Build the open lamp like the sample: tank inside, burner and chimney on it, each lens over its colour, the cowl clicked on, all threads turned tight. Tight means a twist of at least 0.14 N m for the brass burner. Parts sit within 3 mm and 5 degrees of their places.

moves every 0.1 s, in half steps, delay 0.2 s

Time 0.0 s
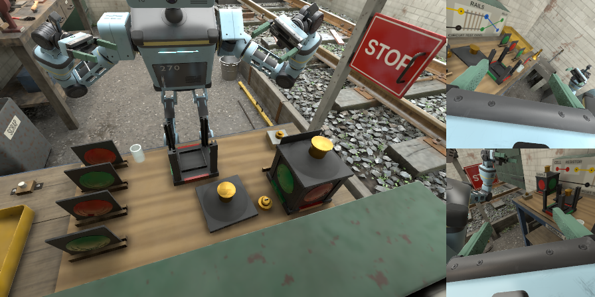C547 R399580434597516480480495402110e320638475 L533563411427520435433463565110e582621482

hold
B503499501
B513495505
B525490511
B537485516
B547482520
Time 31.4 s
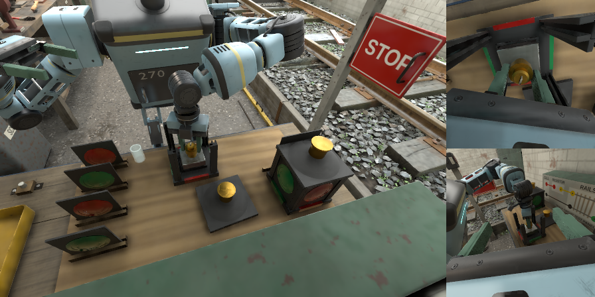C547 R406560368599516496497495400110e322618395 L477626360500600498598499479041e542551397

L502500501499562497500
hold
hold
L503500499500500500500
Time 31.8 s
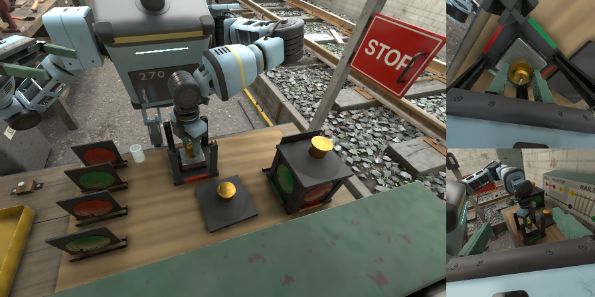C547 R406560368599516496497495400110e322618394 L477626360501600498571498429041e543553397

hold
hold
L502500501501500498517
L502500501501494498500
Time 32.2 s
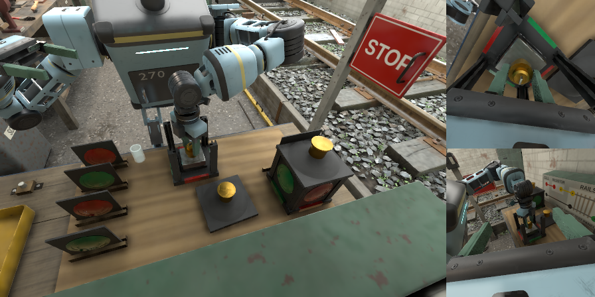C547 R406560368599516496497495400110e322618394 L477626360500600498570499428041e543553397

L500500500500456500500
L500500500500414500500e496488501
L500500500500396500500
L498500499499392502500e495480502
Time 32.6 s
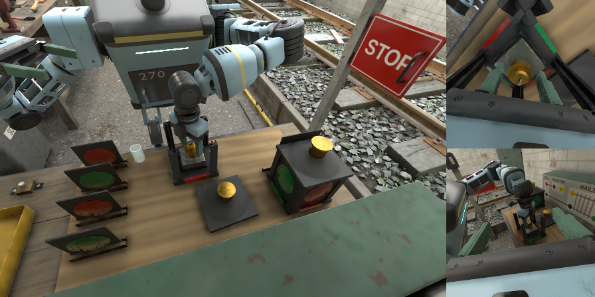C547 R406560368599516496497495400110e322618394 L477626360501600499579499438058e543553397

L498502499499388502500
L500500500500390500500
L500500500500388500500
L500500500499390502500e495484502
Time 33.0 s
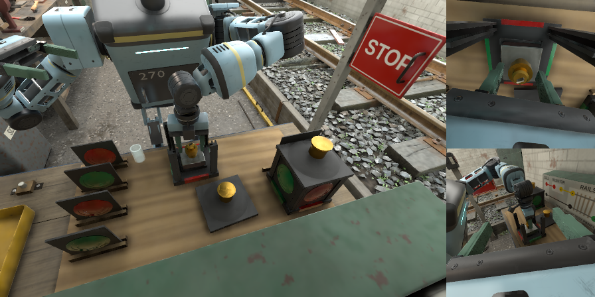C547 R406560368599516496497495400110e322618394 L477626360501600499597500524058e541549397

L500500500499390502500
L500500500499390502500
L500500500499390502500e490478503
L500500500499390502500
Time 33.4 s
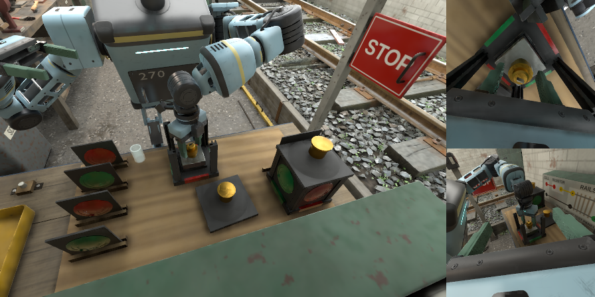C547 R406560368599516496497495400110e322618394 L477626360501600498549501587058e540546397

L499500502502390501500
L499500502502390501500
L500500500499390502500e486474504
L500500500497390501500
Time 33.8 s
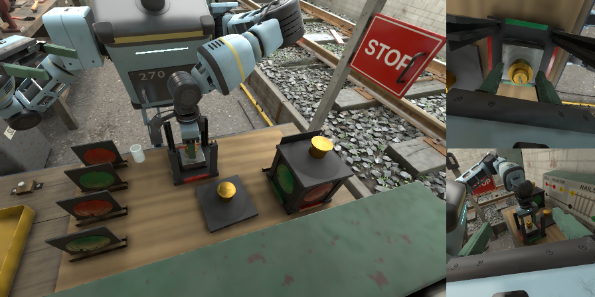C547 R406560368599516496497495400110e322618394 L477626360501600499469501595058e538542397

L498500499500392500500
L498500499502392501500
L500500500499388502500
L500500500499390502500e479470505
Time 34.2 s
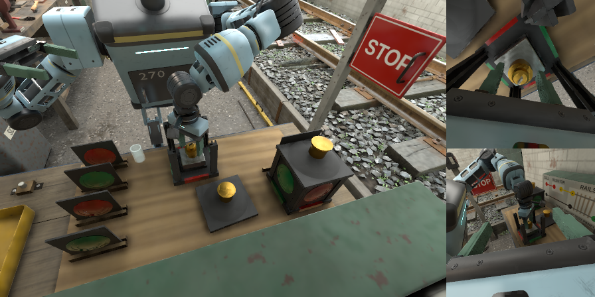C547 R406560368599516496497495400110e322618394 L477626360501600499409501542058e535537398

L499500502500390500500
L500500500500390500500
L499502502500390500500
L499500502499390502500
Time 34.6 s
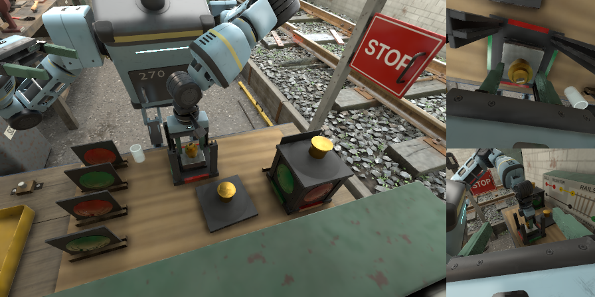C547 R406560368599516496497495400110e322618394 L477626360501600498407500462058e531531399

L500500500499390502500e465468509
L500500500502390501500
L498500499502390501500
L498500499500396500460
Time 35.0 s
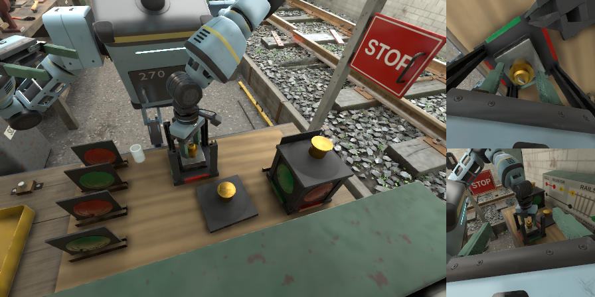C547 R406560368599516496497495400110e322618394 L477626360501600498464499407058e525525401

L500500500500434500460
L500500500500482500460
L502500501500538500460e546530490
L502500501500582500500e585566481
